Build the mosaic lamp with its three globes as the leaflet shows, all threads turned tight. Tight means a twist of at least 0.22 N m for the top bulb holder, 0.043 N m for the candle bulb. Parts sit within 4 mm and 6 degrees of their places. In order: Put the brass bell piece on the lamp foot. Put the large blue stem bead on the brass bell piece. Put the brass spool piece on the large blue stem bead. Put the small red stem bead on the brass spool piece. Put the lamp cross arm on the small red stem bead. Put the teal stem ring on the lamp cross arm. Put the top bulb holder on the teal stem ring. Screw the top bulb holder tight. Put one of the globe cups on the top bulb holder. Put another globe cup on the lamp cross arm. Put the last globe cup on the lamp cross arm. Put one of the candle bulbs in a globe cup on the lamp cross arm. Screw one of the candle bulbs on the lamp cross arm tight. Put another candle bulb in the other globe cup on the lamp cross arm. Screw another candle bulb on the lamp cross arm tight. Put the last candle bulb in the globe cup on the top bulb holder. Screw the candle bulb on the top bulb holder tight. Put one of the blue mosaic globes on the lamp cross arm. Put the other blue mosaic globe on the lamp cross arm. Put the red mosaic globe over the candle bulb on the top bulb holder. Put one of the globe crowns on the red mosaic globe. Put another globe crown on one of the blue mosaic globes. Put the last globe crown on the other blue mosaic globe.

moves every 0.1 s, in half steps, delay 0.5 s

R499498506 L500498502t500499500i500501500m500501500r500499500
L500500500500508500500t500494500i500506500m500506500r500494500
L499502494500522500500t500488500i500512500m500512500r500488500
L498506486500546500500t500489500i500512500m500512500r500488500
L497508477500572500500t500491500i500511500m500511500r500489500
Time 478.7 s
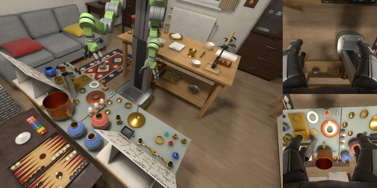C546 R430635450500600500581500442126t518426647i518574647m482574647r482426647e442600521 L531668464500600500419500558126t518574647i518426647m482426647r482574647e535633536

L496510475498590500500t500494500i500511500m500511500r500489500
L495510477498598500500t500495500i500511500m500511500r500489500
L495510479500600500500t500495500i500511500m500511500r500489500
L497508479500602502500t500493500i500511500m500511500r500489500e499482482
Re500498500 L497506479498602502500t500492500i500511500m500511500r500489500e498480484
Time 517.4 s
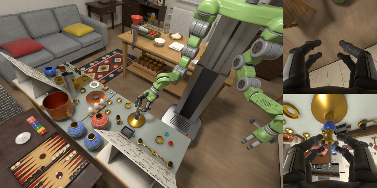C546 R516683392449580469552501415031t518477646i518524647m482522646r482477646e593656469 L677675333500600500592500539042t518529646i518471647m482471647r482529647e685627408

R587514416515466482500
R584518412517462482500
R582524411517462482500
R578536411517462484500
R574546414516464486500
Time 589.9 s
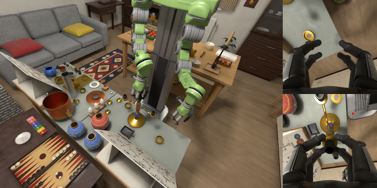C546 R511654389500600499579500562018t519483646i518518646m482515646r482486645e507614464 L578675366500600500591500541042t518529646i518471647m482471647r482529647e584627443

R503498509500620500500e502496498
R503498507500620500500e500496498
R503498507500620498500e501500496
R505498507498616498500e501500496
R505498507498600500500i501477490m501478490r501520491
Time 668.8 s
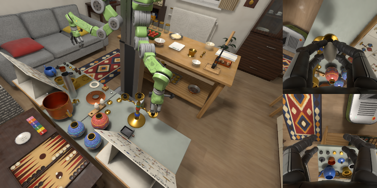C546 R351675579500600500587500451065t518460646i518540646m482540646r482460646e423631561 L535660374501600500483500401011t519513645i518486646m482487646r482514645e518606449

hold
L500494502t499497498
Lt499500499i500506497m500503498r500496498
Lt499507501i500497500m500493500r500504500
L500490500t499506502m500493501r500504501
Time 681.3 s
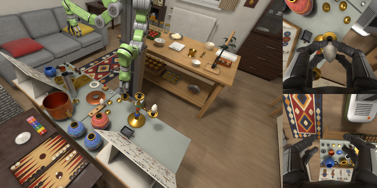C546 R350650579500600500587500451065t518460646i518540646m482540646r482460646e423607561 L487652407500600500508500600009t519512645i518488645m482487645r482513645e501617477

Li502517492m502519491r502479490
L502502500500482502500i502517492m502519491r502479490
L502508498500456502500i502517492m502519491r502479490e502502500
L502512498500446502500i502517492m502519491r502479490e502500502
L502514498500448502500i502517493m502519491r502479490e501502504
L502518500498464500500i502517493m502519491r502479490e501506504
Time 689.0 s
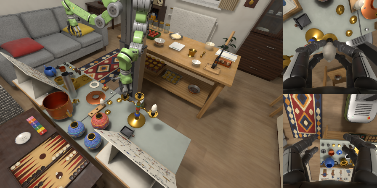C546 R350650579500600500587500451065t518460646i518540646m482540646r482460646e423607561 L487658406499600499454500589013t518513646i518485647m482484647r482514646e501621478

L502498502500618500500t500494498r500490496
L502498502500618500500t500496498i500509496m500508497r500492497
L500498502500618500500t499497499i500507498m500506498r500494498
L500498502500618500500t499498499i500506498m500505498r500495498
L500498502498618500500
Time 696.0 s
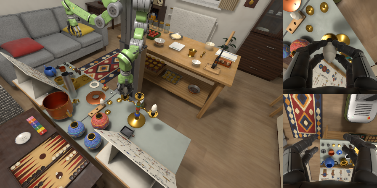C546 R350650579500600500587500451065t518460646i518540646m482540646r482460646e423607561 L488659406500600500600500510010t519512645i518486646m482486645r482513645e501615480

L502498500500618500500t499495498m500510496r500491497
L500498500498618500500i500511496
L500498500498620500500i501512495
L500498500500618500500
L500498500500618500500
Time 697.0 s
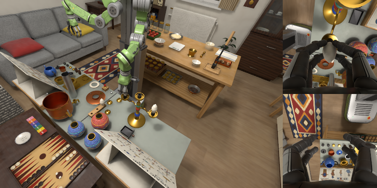C546 R350650579500600500587500451065t518460646i518540646m482540646r482460646e423607561 L487659406501600500455500411011t519513646i518486646m482486646r482513646e501606481

L500498500500508500500
L500498500t500502500i500498500m500498500r500501500
Lt500502500i500498500m500498500r500502500
Lt500504500i500497500m500497500r500504500
L502498502500476502500t500507500i500493500m500493500r500509500
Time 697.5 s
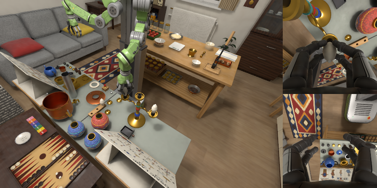C546 R350650579500600500587500451065t518460646i518540646m482540646r482460646e423607561 L487659406500600499406500465012t519513646i518485646m482485646r482513646e501603482

L502500502500446502500t500507501i500493500m500492500
L504500503500416500500i500496500m500494500
L504500503500396500500i500499500m500499500
L502498502500386500500
L502498502502382500500
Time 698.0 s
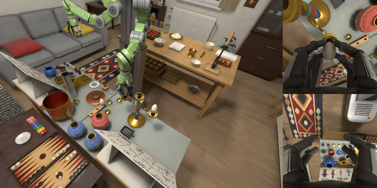C546 R350650579500600500587500451065t518460646i518540646m482540646r482460646e423607561 L487659406500600499408500462022t519518646i518480647m482480646r482518646e501603482

L502500502502382500500
L502500502500382500500
L502500502500382500500
L500498502500382500500
L500498502502382500500
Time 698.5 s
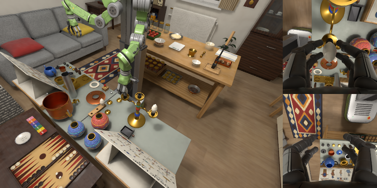C546 R350650579500600500587500451065t518460646i518540646m482540646r482460646e423607561 L487659406500600499464499407031t519523647i518476647m482476646r482524646e502606481

L502500502502382500500
L502500500500382500500
L502498500500382500500
L502498502500382500500
L502498502500382502500
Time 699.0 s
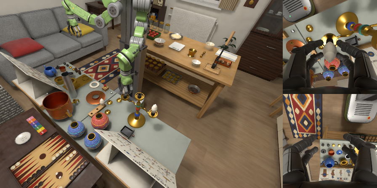C546 R350650579500600500587500451065t518460646i518540646m482540646r482460646e423607561 L487659406500600500564500423031t519523647i518476647m482476646r482524646e501611480

L502500502500382502500
L502500502500382500500
L500498502502382500500
L500498502502382500500e501508496
L502498502500382500500e500500500
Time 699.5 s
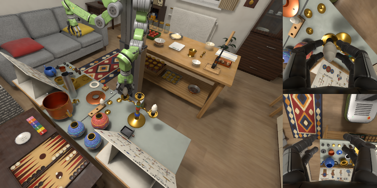C546 R350650579500600500587500451065t518460646i518540646m482540646r482460646e423607561 L488659406500600500598500519031t519523647i518476647m482476646r482524646e501616479

L502500502500382500500
L502498502500394502500
L502498502500412502500t500498500i500501500
L502500502500448500500t500494500i500505500m500506500r500494500
Lm500510500r500491500
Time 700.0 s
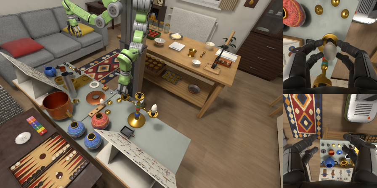C546 R350650579500600500587500451065t518460646i518540646m482540646r482460646e423607561 L487659406499600500531500595031t519523647i518476647m482476646r482524646e501621478

L500498502500500500500t500494500i500505500m500505500r500496501
Li500505500m500505500r500496500
Li500505500r500497500
Lt500495498i500506498m500507498r500493498
L502500500500502500500t499490495i500513494m500515494r500486494
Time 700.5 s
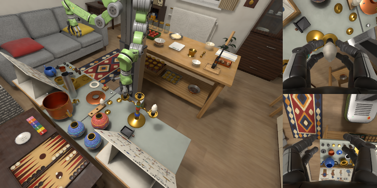C546 R350650579500600500587500451065t518460646i518540646m482540646r482460646e423607561 L488659406499600499459500591022t519518647i518480647m482481647r482519646e501623478

L502500500500522500500t499489495i500514493m500516493r500485493
L502498502498550500500t500492496i500511495m500513494r500488495
L502498502498580500500t500493497i500509497m500512495r500489496
L502498502500602500500m500511496
L502498502500616500500i500508497r500490496
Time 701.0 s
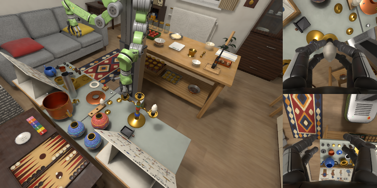C546 R350650579500600500587500451065t518460646i518540646m482540646r482460646e423607561 L487659406499600499460500592014t519514646i518484646m482485646r482515646e501623478

L500498500500618500500
L500498502498618500500
L502498502498618500500
L502498502500618500500
L502498502500618500500
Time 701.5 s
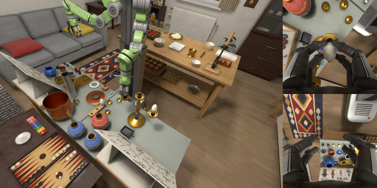C546 R350650579500600500587500451065t518460646i518540646m482540646r482460646e423607561 L488659406499600500522500598011t519512645i518486645m482486646r482513645e501621478

L502498502500618500500
L502498502498618500500
L502498502498618500500
L502498502498618500500
L502498500500618500500
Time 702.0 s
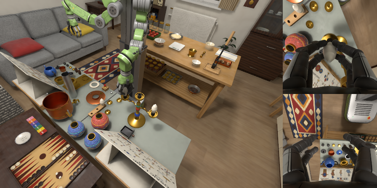C546 R350650579500600500587500451065t518460646i518540646m482540646r482460646e423607561 L488659406499600501596501528011t519512645i518486645m482487646r482514645e501617479

L502498500500618500500
L502498502498616500500
L502498502498616500500t499495498
L502498500498618500500
L502498500498618500500
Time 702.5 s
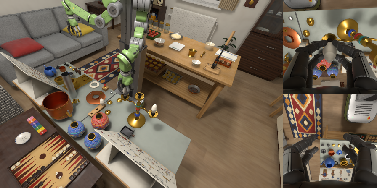C546 R350650579500600500587500451065t518460646i518540646m482540646r482460646e423607561 L487659406500600501563501422011t519512645i518486645m482486646r482514645e501612480

L502498500498618500500
L502498500500618500500
L502498500500606500500
L502498500498588500500
L502498500498556500500
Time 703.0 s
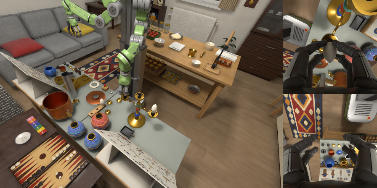C546 R350650579500600500587500451065t518460646i518540646m482540646r482460646e423607561 L487660406500600500463500407011t519512645i518486645m482486646r482514645e501608481

Lt498494498i500511496m500509496r500489496
L502496498500506500500i500510497r500490497
Lt497496499i500509497m500506497r500491497
Lt497498499i500507498m500504498r500493498
Lt499499499i500506498m500503498r500494498
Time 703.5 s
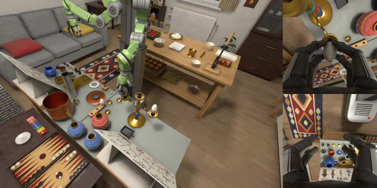C546 R350650579500600500587500451065t518460646i518540646m482540646r482460646e423607561 L488660406500600499407500462009t521510645i518485645m482490645r482513645e502605482

Lt499501500i500504499m500501499r500497499
Lt498507501i500498500m500494501r500503500
L500496498t498513502i500492501m500488502r500509501
L500496498t497508502i500497501m500494502r500503501
L500486500t498506501i500495501m500492501r500506501
L502472502500498500500t499506500i500494500m500493500r500507500
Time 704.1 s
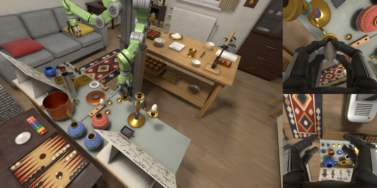C546 R350650579500600500587500451065t518460646i518540646m482540646r482460646e423607561 L488660406500600499406500467009t522510645i518485646m482490645r482513645e502604482

L499456510500490502500t500505500r500506500
L495448518500480502500
L486456528500474500500m500499500e498498514
L472470538502468500500e495508518
Re500500500 L455490542502458500500e493516519
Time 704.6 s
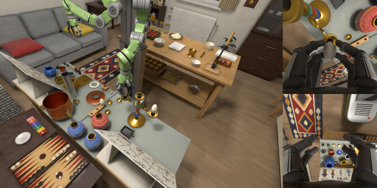C546 R350650579500600500587500451065t518460646i518540646m482540646r482460646e423607561 L487658406501600499406500467026t519521647i518479647m482479647r482521647e502604482

L439508541502448500500
L424534537502434500500
L413554529502418500500
L410572521502406502500
L413582511500402502500
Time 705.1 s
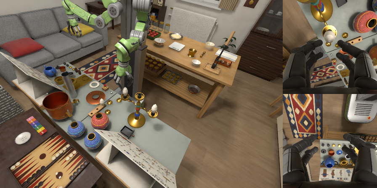C546 R350650579500600500587500451065t518460646i518540646m482540646r482460646e423607561 L482648413500600498417499444035t519525647i518474646m482474647r482525647e501603486

L419590504500406502500
L423594499500410502500
L434590496499424504500
L444580494497440504500
L460562496497458504500
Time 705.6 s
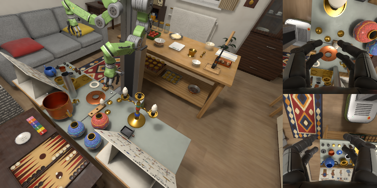C546 R350650579500600500587500451065t518460646i518540646m482540646r482460646e423607561 L460662419501600500477500403035t519525647i518474646m482475647r482525647e495615486

L474544498497474504500
L486524498500488502500
L496510499500496502500
hold
hold
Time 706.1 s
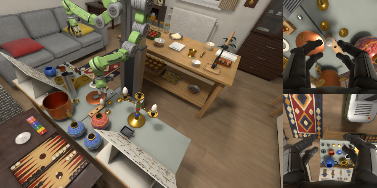C546 R350650579500600500587500451065t518460646i518540646m482540646r482460646e423607561 L443684418501600500537500407035t519525647i518474646m482475647r482525647e488623481

hold
hold
L502498498
hold
hold
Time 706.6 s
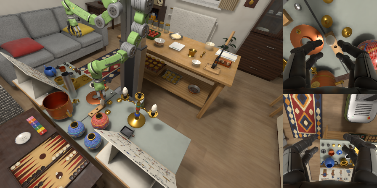C546 R350650579500600500587500451065t518460646i518540646m482540646r482460646e423607561 L441688418500600500543500410035t519525647i518474646m482475647r482525647e487624480

L502516500e498488500
L502534502
L502548502
L501554504
L502550502
L502544502
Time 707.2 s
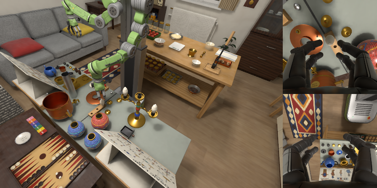C546 R350650579500600500587500451065t518460646i518540646m482540646r482460646e423607561 L441688418500600500542500409035t519525647i518474646m482475647r482525647e487624480

L502536500
L502526502t500496500i500502500m500503500r500497500
L502514500t500491500i500508500m500509500r500492500
L502506502t500487500i500511500m500512500r500488500
Lt500492500i500512500m500512500r500488500
